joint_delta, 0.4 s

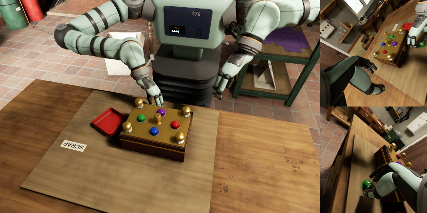R joints 72 55 -62 125 80 -73 56, 436 -50 34, 0 0 -100, 62 79 0, 31, tips 13 17 105, 20 61 105, 5 61 105. L joints 108 83 -82 127 102 -69 69, 467 168 174, 0 0 -100, -91 42 0, 42, tips 13 -12 104, 21 -66 105, 5 -66 105. Torso joints 211. Base. Camera 947 119 558, -68 -20 -70, -26 97 -2

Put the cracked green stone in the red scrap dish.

R492496497498487504498485t500508500i500492500m500492500 L500500500500500500500501t500500500i500500500m500500500 B500500500
